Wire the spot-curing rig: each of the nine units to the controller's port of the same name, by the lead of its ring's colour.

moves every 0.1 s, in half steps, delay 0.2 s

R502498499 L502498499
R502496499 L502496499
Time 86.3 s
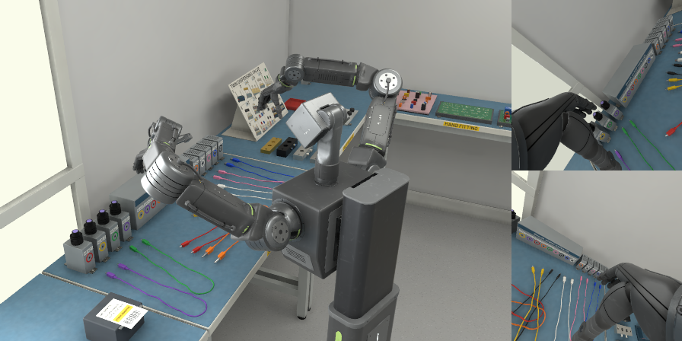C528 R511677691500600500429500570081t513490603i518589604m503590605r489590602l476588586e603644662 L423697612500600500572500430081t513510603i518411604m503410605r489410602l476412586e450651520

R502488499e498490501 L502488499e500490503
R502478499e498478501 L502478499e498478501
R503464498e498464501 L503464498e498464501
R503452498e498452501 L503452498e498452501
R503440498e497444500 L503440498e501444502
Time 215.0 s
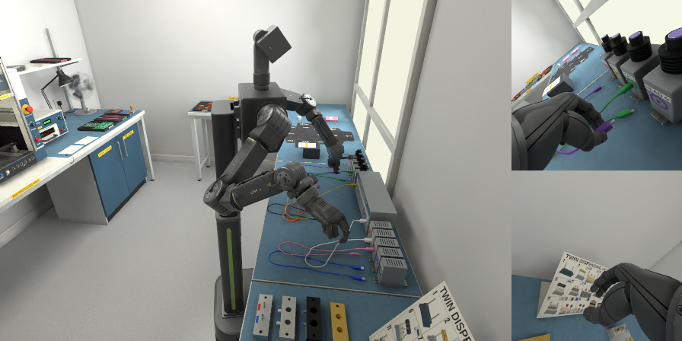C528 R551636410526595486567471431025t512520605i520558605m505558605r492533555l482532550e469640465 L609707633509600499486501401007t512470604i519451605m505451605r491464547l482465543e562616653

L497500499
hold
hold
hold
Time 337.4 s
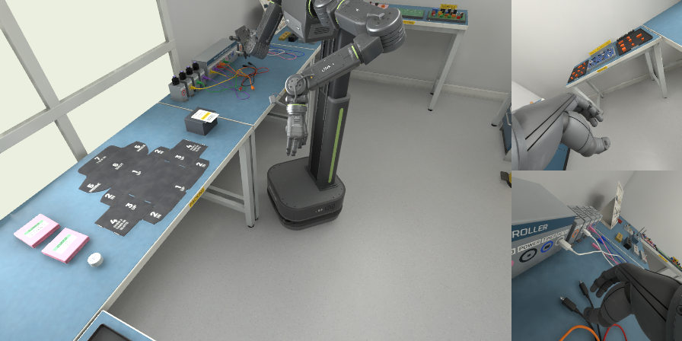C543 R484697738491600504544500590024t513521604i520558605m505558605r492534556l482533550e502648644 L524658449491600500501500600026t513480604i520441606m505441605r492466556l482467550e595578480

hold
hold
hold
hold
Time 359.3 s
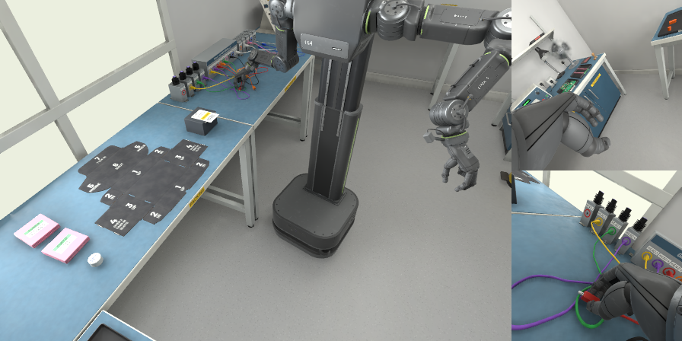C543 R474713664495597478403500522007t512531604i520550606m506552605r492534549l482534544e535651610 L636658404493600495442500582026t513480604i520441606m505441605r492466556l482467550e674579471

R473418486510510497500t502514495i498491497m499492497
R448420473516520494500t502515495
R423430461522530492500t502517493i498490496m499491496r499501499
R402446449519538495500t503520492i498489496m500490496e453526432
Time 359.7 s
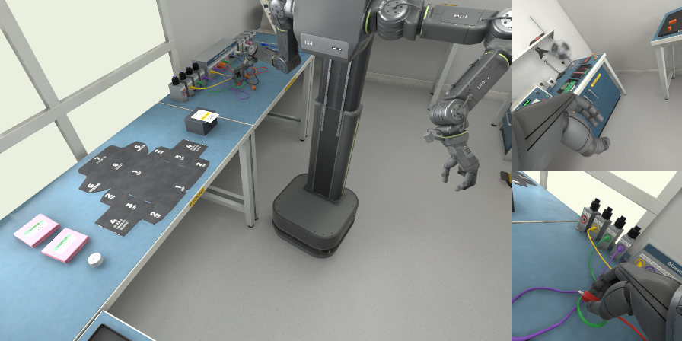C543 R472703663496598481403500525007t513531604i520550606m505551606r492535548l482535543e537652608 L636658404493600495442500582026t513480604i520441606m505441605r492466556l482467550e674579471

R393462444513546497500t503521491i498489495e431526424
R391476442507548499500e415522420
R394486443503550500500m499490495e409514420
R403494443502552499500
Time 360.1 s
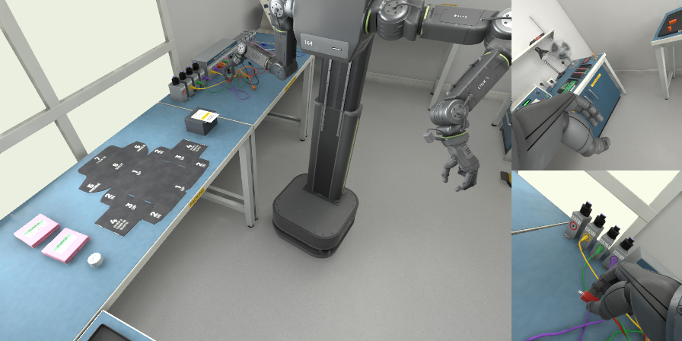C543 R458695656496600491410501544007t513531604i520549605m506551606r491536547l482535543e532656599 L636658404493600495442500582026t513480604i520441606m505441605r492466556l482467550e674579471

R411496444500552500500
R420498445502552499500
R428498445503552500500
R434498446503552500500
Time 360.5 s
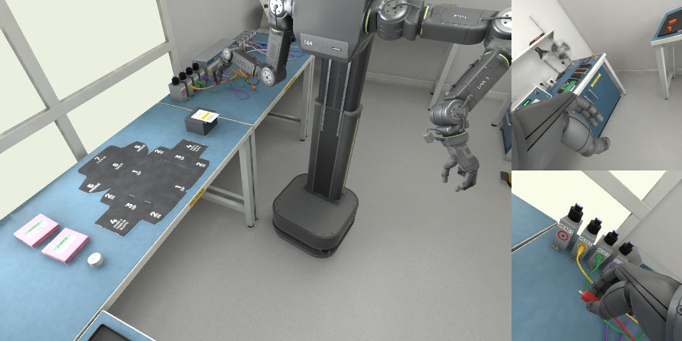C543 R443694647494600492425501567007t513531604i520549605m506551605r491536547l482535543e518657586 L635658404493600495442500582026t513480604i520441606m505441605r492466556l482467550e674579471

R442500447500552500500
R452500449500552500500
R460502450500550500500
R469504450502550499500
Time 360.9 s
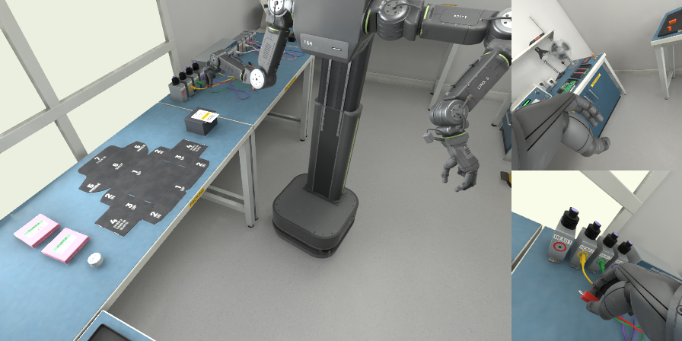C543 R433694639492600495447500585007t513531604i520549605m506551606r491536547l482535543e506655573 L635658404493600495442500582026t513480604i520441606m505441605r492466556l482467550e674579471

R476506452502550499500
R484512453502550499500
R491516455500550500500t502517493i498490497m499492496
R498516463500542500500t502515494i498491497m499493497
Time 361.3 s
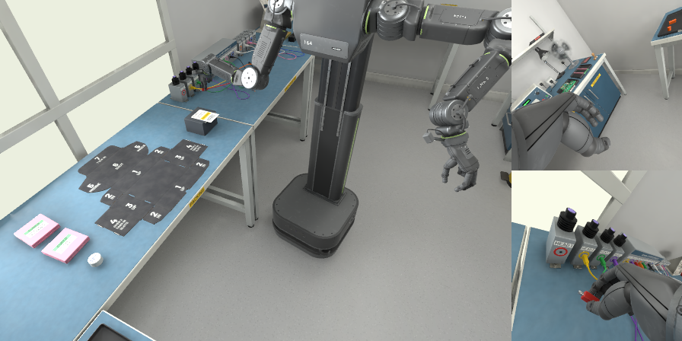C543 R428695631492600497472500596007t513531604i520549605m506551606r491536547l482535543e497650563 L635658404493600495442500582026t513480604i520441606m505441605r492466556l482467550e674579471

R500512472500532500500t502514495i498492497
R501508483500520500500
hold
hold
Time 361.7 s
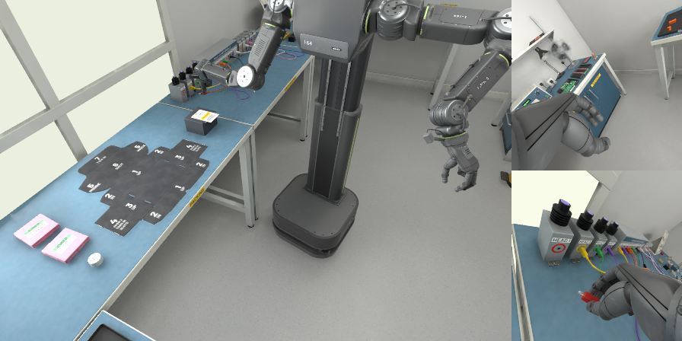C543 R427697625491600499493500600007t512531604i520550605m506551606r491536547l482535543e493646556 L635658404493600495442500582026t513480604i520441606m505441605r492466556l482467550e674578471

hold
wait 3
R501500504
hold
hold
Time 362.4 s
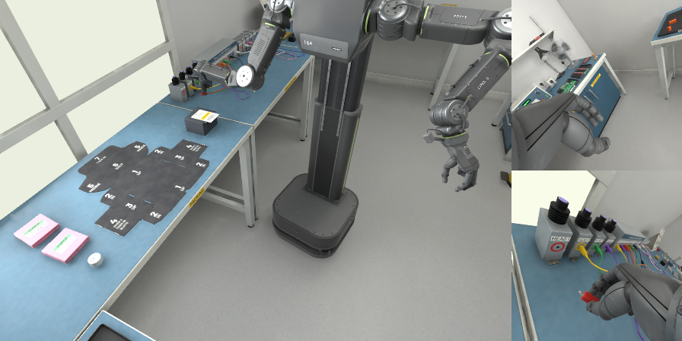C543 R427697624491600500496500600007t512531604i519550605m506551606r491536547l482535543e492645555 L635658404493600495442500582026t513480604i520441606m505441605r492466556l482467550e674578471

hold
hold
B502500498
B508501493
B517503485
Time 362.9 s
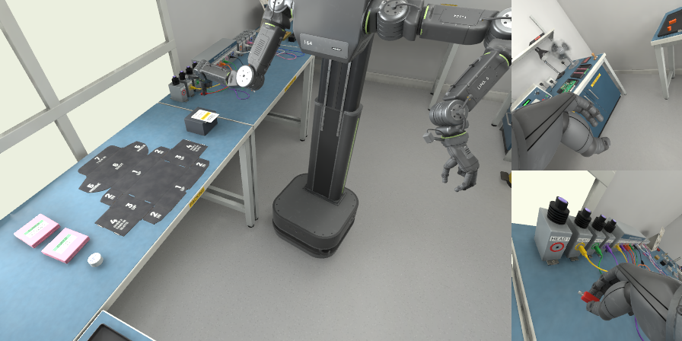C543 R427697624491600500496500600007t512531604i519550605m506551606r491536547l482535543e492645556 L635658404493600495442500582026t513480604i520441606m505441605r492466556l482467550e674578471

R499502498 B527505477
B536506470
B544506464
B551507458
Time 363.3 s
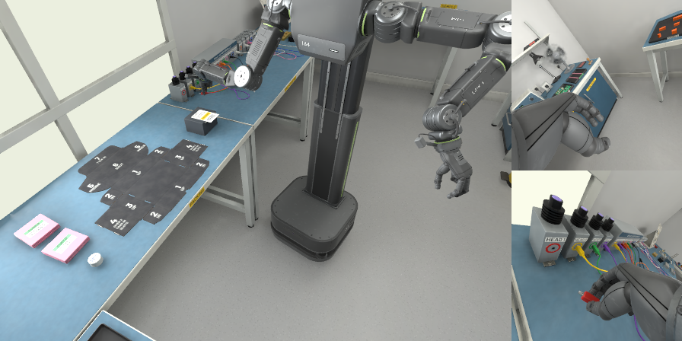C543 R427697625491600500501501600007t512531604i519550605m506551606r491536547l482535543e489645553 L624658395492600495446500584026t513480604i520441606m505441605r492466556l482467550e668578462

B556507453
B560508449
B562508447
B564508446
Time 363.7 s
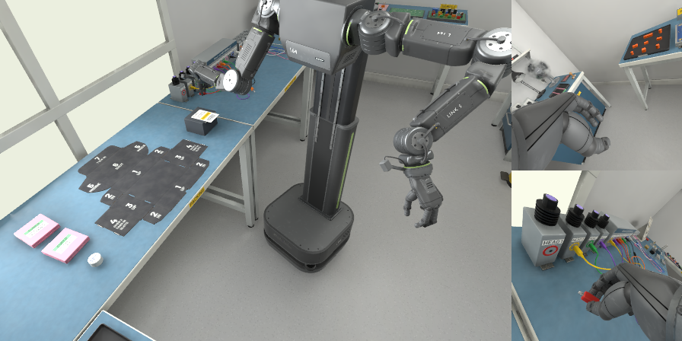C543 R425697625491600501513500599007t512531604i519550605m506551606r491536547l482535543e478645547 L592659371492600496457500590026t513480604i520441606m505441605r492466556l482467550e645579435

B563508447
B562508448
B558508451
B554507455
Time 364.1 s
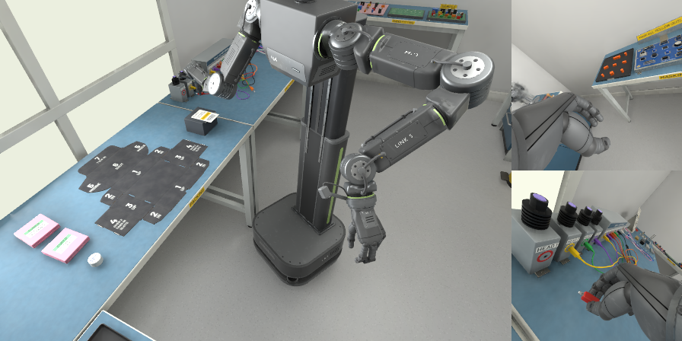C543 R422697625491600503528500596007t512531604i519550605m506551606r491536547l482535543e464645540 L548659349492600498472500596026t513480604i520441606m505441605r492466556l482467550e611579404

B548507460
B541506466
B532505472
B523503480
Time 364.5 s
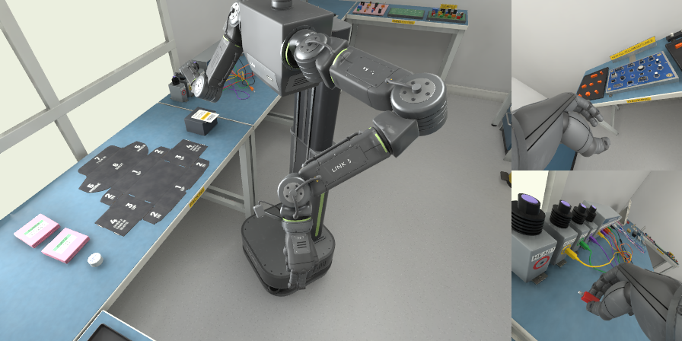C543 R420697626492600504540500592007t512531604i519550605m506551606r491536547l482535543e450646536 L511659336491600499484500599026t513480604i520441606m505441605r492466556l482467550e579578382

B514502488
hold
hold
hold
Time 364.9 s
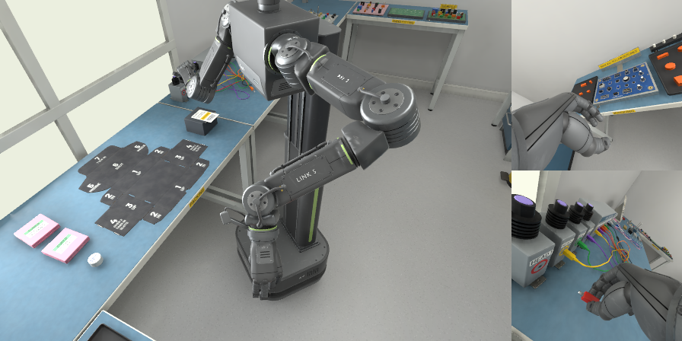C543 R420697627492600504545500589007t512531604i519550605m506551606r491536547l482535543e444646535 L495659333491600499489500599026t513480604i520441606m505441605r492466556l482467550e563578373

hold
hold
L497500500
hold
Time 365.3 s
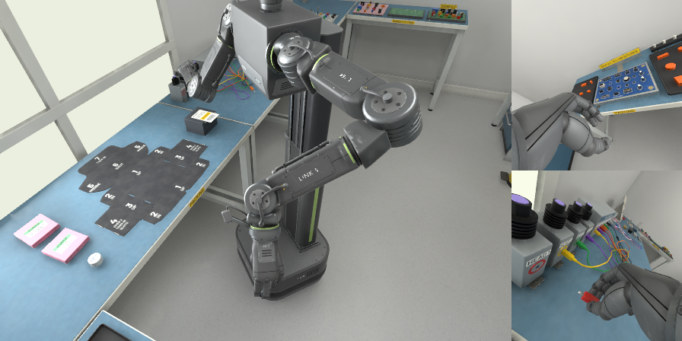C543 R420697627492600504545500589007t512531604i519550605m506551606r491536547l482535543e444646535 L496658333491600499489500599026t513480604i520441606m505441605r492466556l482467550e562578373

hold
hold
hold
hold
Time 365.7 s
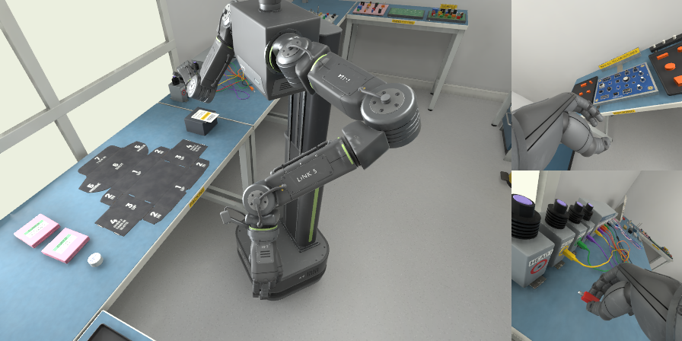C543 R420697627492600504545500589007t512531604i519550605m506551606r491536547l482535543e443645535 L496658333491600499489500599026t513480604i520441606m505441605r492466556l482467550e562578373

R484506509500504500500
R466514518500508500500
R445522531501514502500
R434526537501516502500
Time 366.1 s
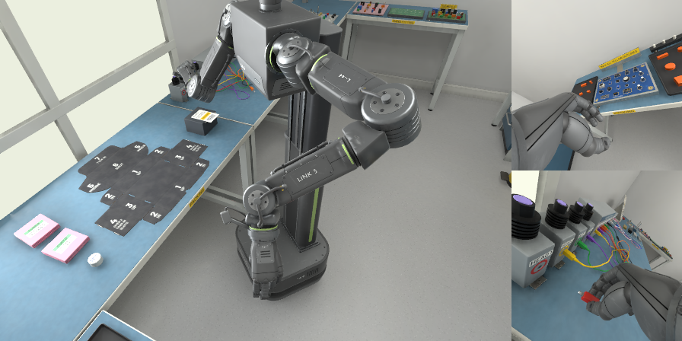C543 R419698627492600504545500589007t512531604i519550605m506551606r491536547l482535543e443645535 L496659333491600499489500599026t513480604i520441606m505441605r492466556l482467550e562578373

R437522534t503517494i499491497m499492497
R449514527500508500500t503519493i499490497m499491496
R467506517t504521491i498489496m499490495
hold
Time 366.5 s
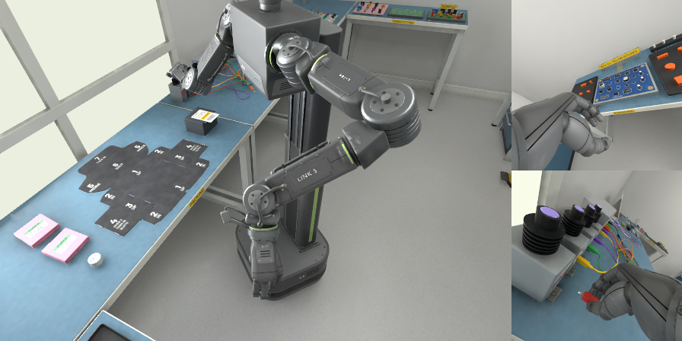C543 R409702632492600505552500586007t512531604i520550605m506551606r491536547l482535543e439642545 L495658333491600499489500599026t513480604i520441606m505441605r492466556l482467550e562578373

R494498505t503514495i499492497m499492497
Rm499493497
hold
hold
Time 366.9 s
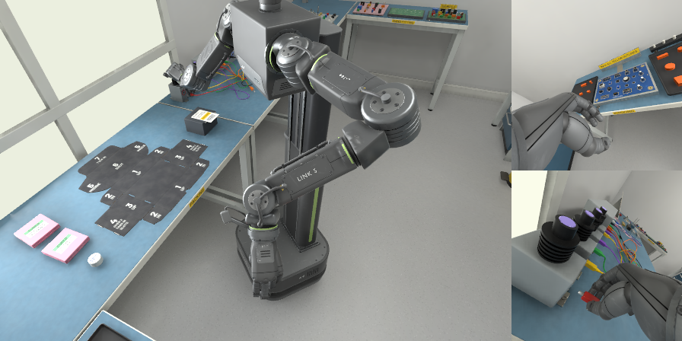C543 R406702634492600505553500585007t512531604i520550605m505551606r491536547l482535543e437640549 L496658333491600499489500599026t513480604i520441606m505441605r492466556l482467550e562578373

R501500502
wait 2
R492500506
R485500513501502502500
R480500514
R482500513
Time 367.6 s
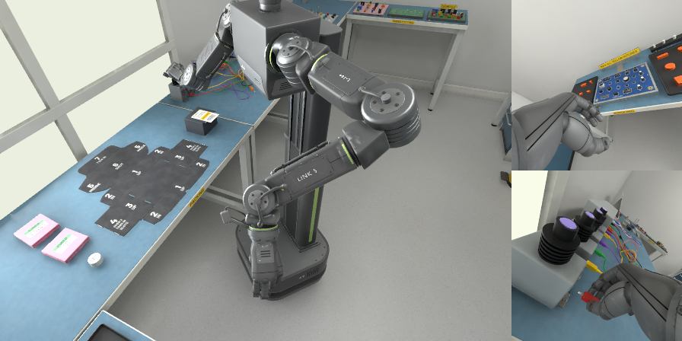C543 R406702634492600505553500585007t512531604i521549605m505551606r491536547l482535543e437640550 L496658333491600499489500599026t513480604i520441606m505441605r492466556l482467550e562578373

R483500511
R486500509
hold
R495498504
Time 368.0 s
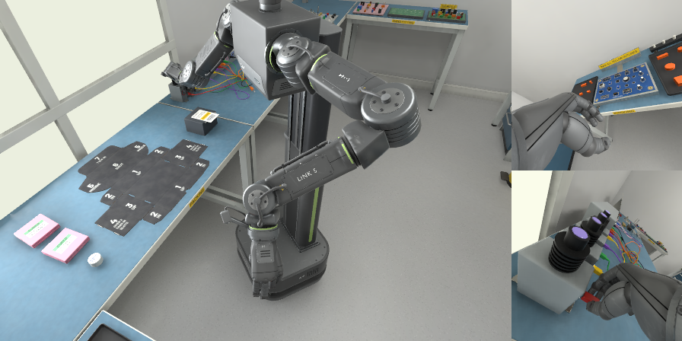C543 R403702636492600506553500585007t512531604i521549605m505551606r491536547l482535543e436638554 L495658333491600499489500599026t513480604i520441606m505441605r492466556l482467550e562578373

Rt505516494i498491496m500491496
Rt505518493i497490496m500490496
Rt506520492i497489496m500489495
hold
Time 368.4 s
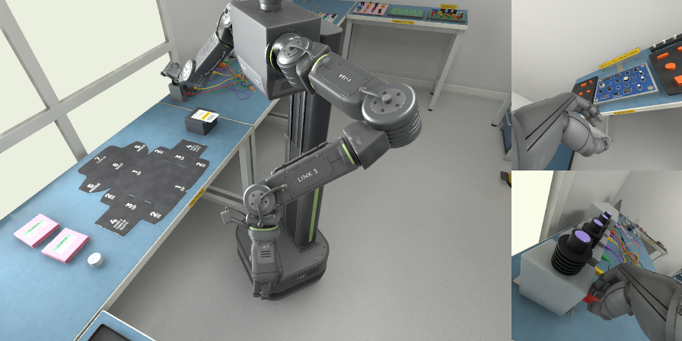C543 R402702636492600506554500584007t511531604i520549605m505552606r491536547l482535543e436638555 L496658333491600499489500599026t513480604i520441606m505441605r492466556l482467550e562578373

Rt507525489i498486494m500487494
R496500501t509538476i497479489m499480489r500500501l500500501
R491500502t511543468i495475486m498476485
R488500502m498475485r501500500
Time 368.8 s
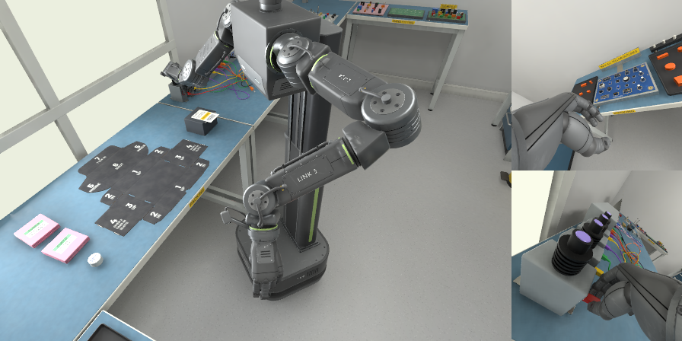C543 R402702636492600506554500584006t511531604i520549605m506552606r491536547l482535543e436637555 L496658333491600499489500599026t513480604i520441606m505441605r492466556l482467550e562578373

R487500503i496474485r500500499
R487500503t512542468l500500499
hold
hold
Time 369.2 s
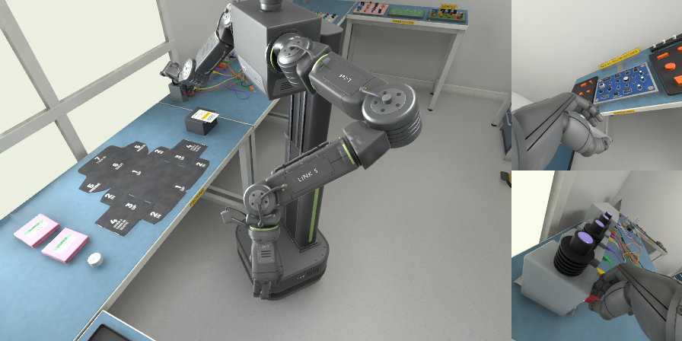C543 R401702637492600506554499584005t510533604i519549605m505552606r491536547l481535543e436637556 L496658333491600499489500599026t513480604i520441606m505441605r492466556l482467550e562578373

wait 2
R490500501
R487502500
R482502500
R479502500
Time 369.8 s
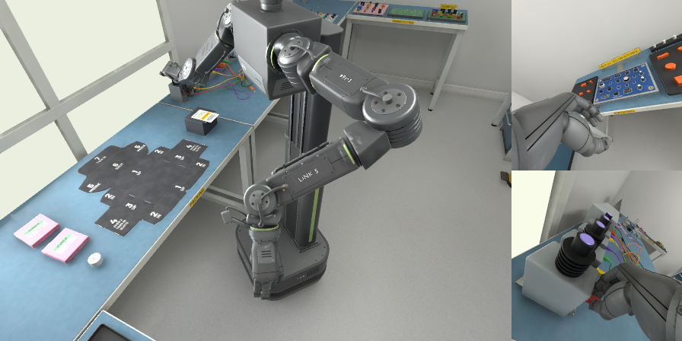C543 R401702637492600506554499584005t509533603i519549605m505552606r491536547l481535543e436637557 L496658333491600499489500599026t513480604i520441606m505441605r492466556l482467550e562578373

R477502501
R476500502t511542467i496475486
R477502504
hold
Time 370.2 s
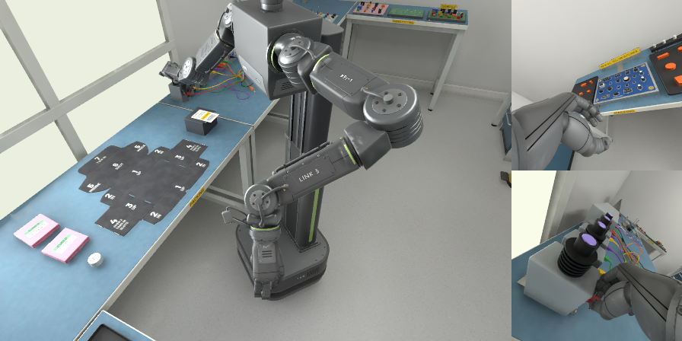C543 R400702637492600506554499584005t509534603i519550605m505552606r491536547l481535543e435636558 L496658333491600499489500599026t513480604i520441606m505441605r492466556l482467550e562578373

hold
R486502502
R491502502
R500502503
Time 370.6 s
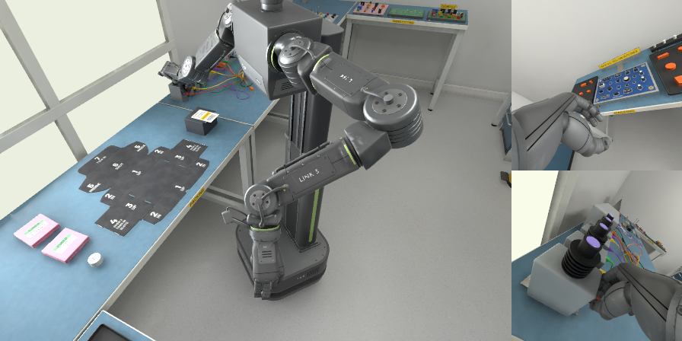C543 R399702637492600506554499584005t509534603i520551605m505552606r491536547l481535543e435635559 L496658333491600499489500599026t513480604i520441606m505441605r492466556l482467550e562578373

R505502503
R508502504
hold
hold
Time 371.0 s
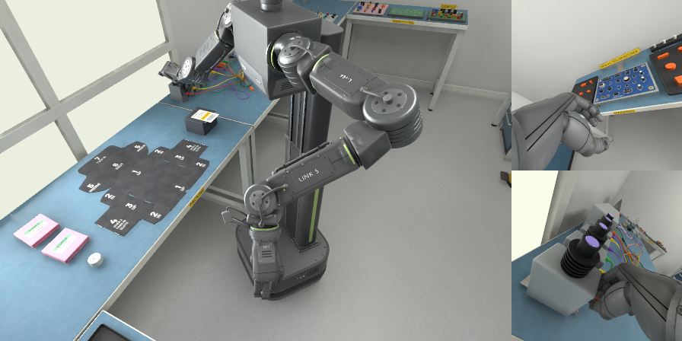C543 R399702637492600506554499584005t510534603i520550605m505552606r491536547l481535543e435636558 L496658333491600499489500599026t513480604i520441606m505441605r492466556l482467550e562578373

hold
hold
Rt507534479i496481491m499480489
Rt502513495i499493498m500493497
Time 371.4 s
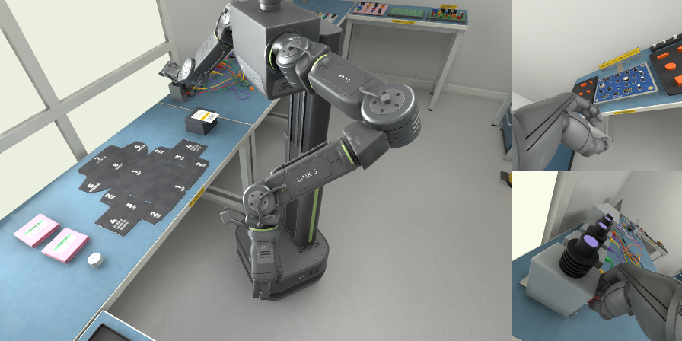C543 R400702637492599506554500584005t510534603i520550605m505552606r491536547l481535543e435637557 L496659333491600499489500599026t513480604i520441606m505441605r492466556l482467550e562578373

Rt500499500i499501500m500501500
Ri499502500
Rt500499500i499502500m500502500
Rt500499499i500502500m500502500
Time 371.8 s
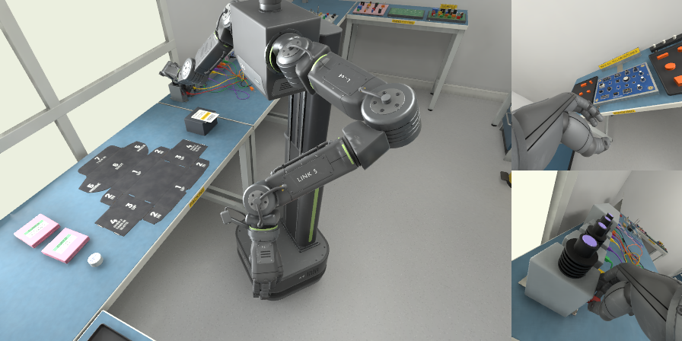C543 R400702637492599506554500584009t510531604i521551606m505553606r491536547l481535543e436637557 L496658333491600499489500599026t513480604i520441606m505441605r492466556l482467550e562578373

Rt500494500i500505500m500505500r500499501l500500501
Rt502490500i500507500m500506500r500498503
Ri500504500m500503500r500499505l500499503
Rt502496500m500500499l501498505
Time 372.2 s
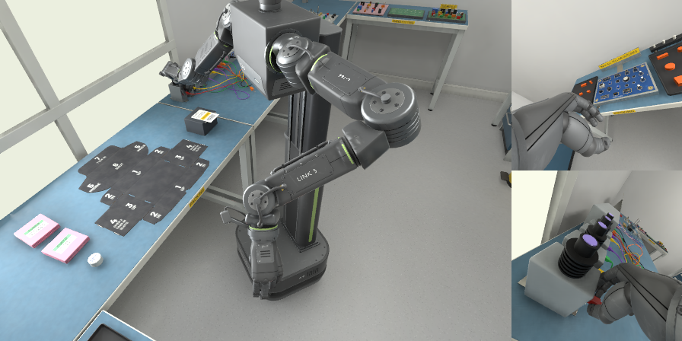C543 R400702637492599506554500584017t510527604i520555605m505557606r491535548l481535543e436637557 L496658333491600499489500599026t513480604i520441606m505441605r492466556l482467550e562578373

R503496500r500500502
R513480494r500500502l500500503
R530464486t500500501l501500501
R553454473499494498500r500500502l501500501
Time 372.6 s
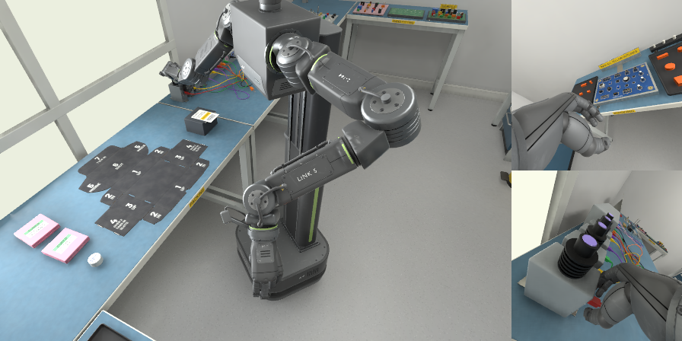C543 R400702637492599506553500584025t512521604i520558606m505558605r491534552l482533548e436637557 L496658333491600499489500599026t513480604i520441606m505441605r492466556l482467550e562578373

R573452465499488498500r500500502l501500501
R577462461499484498500l500500501
R571472466499484498500l500500501e522524424
R552484478r500500501e516514450
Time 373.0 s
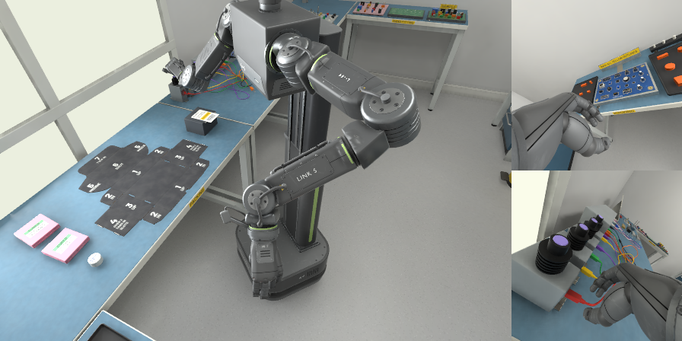C543 R408696633492600505550500586025t512520605i520558606m505558605r491534554l482533549e437640547 L495658333491600499489500599026t513480604i520441606m505441605r492466556l482467550e562578373

hold
hold
R503500500500498500500
hold
